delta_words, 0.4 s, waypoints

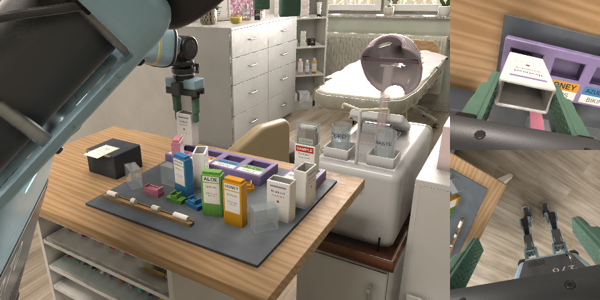R 56 28 529, 0 100 0, 17 0 -99, 110. L -130 390 1267, 0 100 0, 83 0 -56, 58. Base. Camera 534, -1 37 93, 100 4 0

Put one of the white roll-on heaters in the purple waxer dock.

R right 0 L right 1 down 13 near 1 ccw 1 close 3 B500500500
